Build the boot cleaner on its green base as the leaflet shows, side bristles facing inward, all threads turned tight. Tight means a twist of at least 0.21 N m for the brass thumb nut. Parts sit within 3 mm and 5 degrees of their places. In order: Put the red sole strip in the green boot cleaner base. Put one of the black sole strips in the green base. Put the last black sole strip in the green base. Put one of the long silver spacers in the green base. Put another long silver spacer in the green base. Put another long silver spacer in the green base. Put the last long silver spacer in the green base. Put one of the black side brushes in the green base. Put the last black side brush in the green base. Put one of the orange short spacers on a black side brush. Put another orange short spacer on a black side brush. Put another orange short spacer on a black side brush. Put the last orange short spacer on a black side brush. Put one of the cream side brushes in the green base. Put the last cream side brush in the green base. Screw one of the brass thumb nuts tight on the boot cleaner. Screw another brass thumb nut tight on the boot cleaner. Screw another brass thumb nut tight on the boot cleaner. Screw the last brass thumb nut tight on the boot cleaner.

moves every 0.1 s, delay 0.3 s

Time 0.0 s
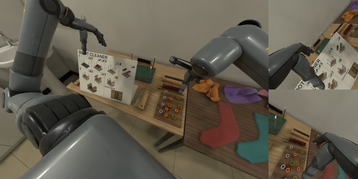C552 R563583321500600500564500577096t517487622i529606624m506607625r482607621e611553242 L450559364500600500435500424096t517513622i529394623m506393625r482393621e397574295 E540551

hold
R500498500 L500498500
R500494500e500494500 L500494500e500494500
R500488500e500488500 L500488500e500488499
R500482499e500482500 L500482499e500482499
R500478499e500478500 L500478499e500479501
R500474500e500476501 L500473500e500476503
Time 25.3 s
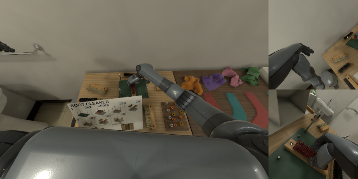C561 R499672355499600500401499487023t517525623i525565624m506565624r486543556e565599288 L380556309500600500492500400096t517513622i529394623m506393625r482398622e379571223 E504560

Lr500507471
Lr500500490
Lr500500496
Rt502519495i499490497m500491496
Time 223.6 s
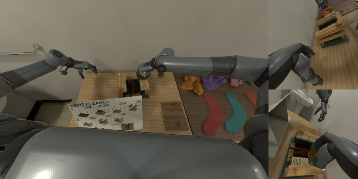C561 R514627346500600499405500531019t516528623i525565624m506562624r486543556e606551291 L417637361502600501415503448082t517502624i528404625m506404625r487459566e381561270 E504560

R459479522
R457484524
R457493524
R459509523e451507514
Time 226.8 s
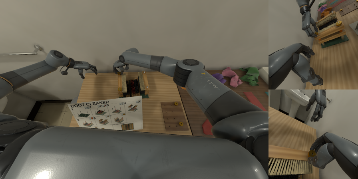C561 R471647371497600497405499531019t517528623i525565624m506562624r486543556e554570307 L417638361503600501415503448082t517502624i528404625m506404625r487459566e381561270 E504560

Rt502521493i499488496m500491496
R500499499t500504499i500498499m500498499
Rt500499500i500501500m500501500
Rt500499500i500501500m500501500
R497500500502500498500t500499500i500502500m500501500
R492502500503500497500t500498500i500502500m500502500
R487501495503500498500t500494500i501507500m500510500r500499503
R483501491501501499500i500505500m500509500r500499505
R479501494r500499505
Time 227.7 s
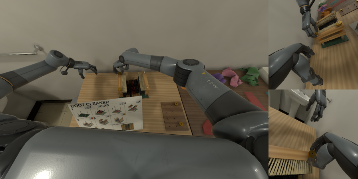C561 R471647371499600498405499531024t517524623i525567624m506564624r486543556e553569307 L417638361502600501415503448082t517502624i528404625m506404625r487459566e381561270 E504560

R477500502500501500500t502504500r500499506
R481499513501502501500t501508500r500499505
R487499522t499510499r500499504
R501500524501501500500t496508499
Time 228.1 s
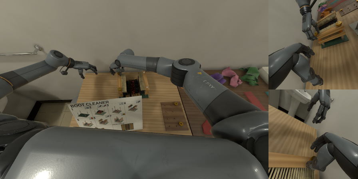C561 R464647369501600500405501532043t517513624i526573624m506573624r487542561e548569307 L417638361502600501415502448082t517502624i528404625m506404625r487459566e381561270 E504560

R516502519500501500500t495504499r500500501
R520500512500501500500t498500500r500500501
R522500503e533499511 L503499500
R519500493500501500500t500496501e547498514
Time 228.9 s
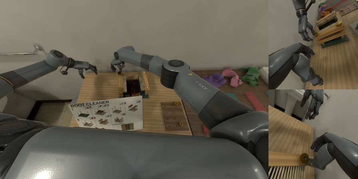C561 R468647378501600500406501535033t516523623i526573624m506573624r487540567e542569305 L417637361503600501415503448082t517502624i528404625m506404625r487459566e381561270 E504560

R480499491500501500500t503502500
R477499501499501501500
R479499513500501500500t502507499 L499500500
R486499522500501500500t500509499
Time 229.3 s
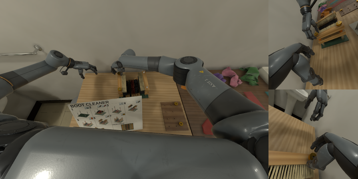C561 R467648370501600500407501537040t516516624i526573624m506573624r487540567e552567307 L417638361502600501415503448082t517502624i528404625m506404625r487459566e381561270 E504560

R502500525501502500500t497508499
R517501521t496504499
R523500510500501500500t497500500 L502500501
R526500498500501500500e540495512 L504499501
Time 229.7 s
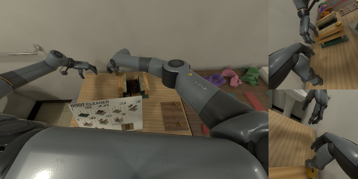C561 R459647374500600500408501539036t521520624i526573624m506573624r487540567e538569304 L417638361502600501415503448082t517502624i528404625m506404625r487459566e381561270 E504560

R520501487500502500500t498495501
R512502479t500493501
R498501477t501493501e524499503
R486500480499501500500t503495500 L498500498
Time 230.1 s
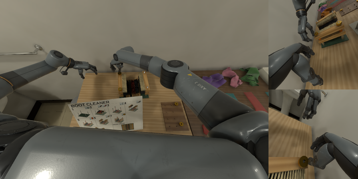C561 R467647378501600500409500541029t516527623i526573624m506573624r487540567e542569305 L417638361503600501415503448082t517502624i528404625m506404625r487459566e381562270 E504560

R479500489t503498500
R477500500500501501500t503502500
R478499512501501501500t503505500 L499500500
R484499521501502500500t501509500
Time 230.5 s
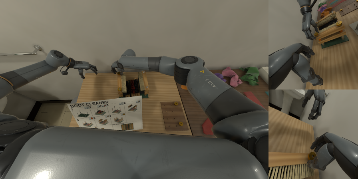C561 R468648371501600500410501543040t514516624i526573624m506573624r487540567e552567308 L417637361502600501415503448082t517502624i528404625m506404625r487459566e381561270 E504560

R500500524t498510499
R515501523500501500500t495508499 L500501502
R524501512500501500500t495504499
R527501499500502500500t495499500
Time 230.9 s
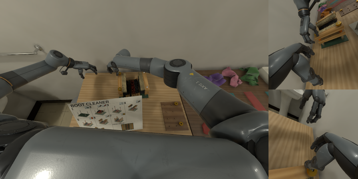C561 R459647374500600500410500545040t522516624i526573624m506573624r487540567e540569305 L417637361502600501415503448082t517502624i528404625m506404625r487459566e381561271 E504560

R523501488t497496501e545492510 L503499500
R514501480500501500500t499492501e536490508
R500501478500501500500t500492501
R487501480t502493501 L498500498
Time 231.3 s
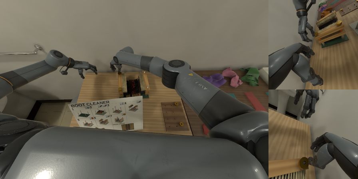C561 R467647379501600500412501547027t516529622i526573624m506573624r487540567e544569305 L417638361503600501415503448082t517502624i528404625m506404625r487459566e382561270 E504560

R479500488499501501500t503497501
R477499498t504501500 L498500499
R478500510500501500500t504505500
R483500520501502500500t503509500
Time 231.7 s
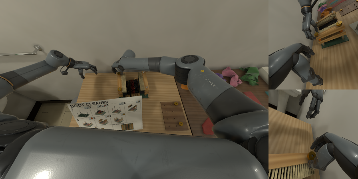C561 R468648371501600500412501548039t513517623i526573624m506573624r487540567e553566308 L417637362502600501415502448082t517502624i528404625m506404625r487459566e381561270 E504560

R498499525t499512499
R514500524501501500500t496510499 L500501502
R524501514500501500500t495505499
R528501501500502500500t495500500e533493509 L504499501
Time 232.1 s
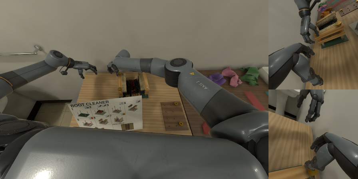C561 R459648374500600499413501550042t521514624i526573624m506573624r487540567e541569306 L417637361502600501415503448082t517502624i528404625m506404625r487459566e381561271 E504560

R524500489t496496500
R515501480500501500500t498492501
R501501478500501500500t500491501
R490500479t502492501
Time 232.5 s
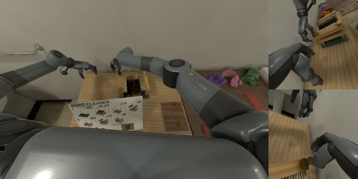C561 R467648379501600500415501552027t517530622i526573624m506573624r487540567e544568306 L417638361503600501415503448082t517502624i528404625m506404625r487459566e382561270 E504560

R495499487499501500500t504495501 L498500499
R506499495t505499501 L498500499
R510500500500501500500t503501500
Rt501503500
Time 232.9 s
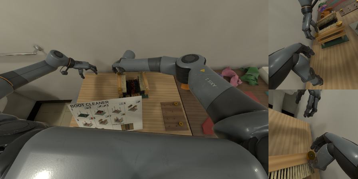C561 R469648371501600500415501553038t513519623i526573624m506573624r487540567e553565308 L417638362502600501415503448082t517502624i528404625m506404625r487459566e381561270 E504560

R502499500
L500500500
R499499501
R497500504
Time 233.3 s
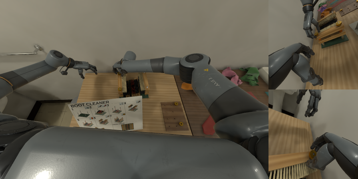C561 R471648370501600499416501554038t517518624i526573624m506573624r487540567e557565308 L417638361502600501415503448082t517502624i528404625m506404625r487459566e381561270 E504560

R494500507500500501500
R488500502
R483500495
R478500497t501505499
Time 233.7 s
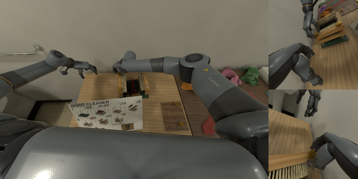C561 R471648371501600499416501554036t517520624i526573624m506573624r487540567e556565308 L417638361503600501415503448082t517502624i528404625m506404625r487459566e381561270 E504560

R477500505t501508499
R482500517t500511499
R492500525t498512499
R508501523t497509499
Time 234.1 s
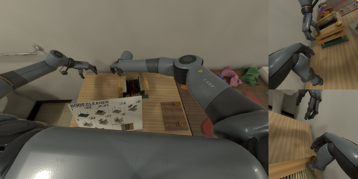C561 R464648371500600499416500554044t517513624i526573624m506573624r487540567e550567308 L417637362502600501415502448082t517502624i528404625m506404625r487459566e380561271 E504560

R519501515t498502500
R523499504t500497500e522494507
R523499493 L503499499
R515499484t500495501
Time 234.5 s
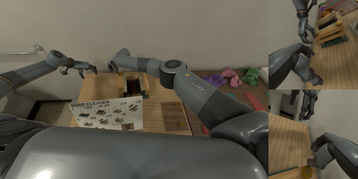C561 R462648378500600499416500554032t517524623i526573624m506573624r487540567e539569304 L417638361503600501415503448082t517502624i528404625m506404625r487459566e382561270 E504560

R505500479t500495501 L499500499
R494501479
R485500483t503497500
R479499491t504500500
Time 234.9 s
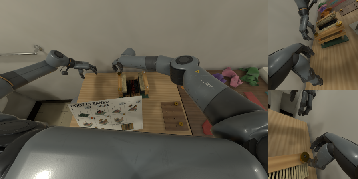C561 R470648377500600500416500554033t516523623i526573624m506573624r487540567e550566307 L417638361502600501415503448082t517502624i528404625m506404625r487459566e381561270 E504560

R476500500t505504500 L499500500
R478500512t503508500
R485500521t501511499
R501500524t498511499
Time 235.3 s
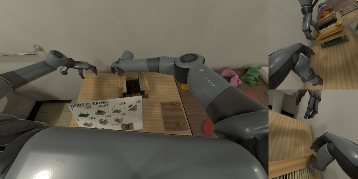C561 R466648371500600499416500554043t516513624i526573624m506573624r487540567e551565308 L417638361502600501415503448082t517502624i528404625m506404625r487459566e380561270 E504560

R515500522t496507499
R521500509t497502500
R524499497t497498500e533491510 L503499500
R519499487t499496500
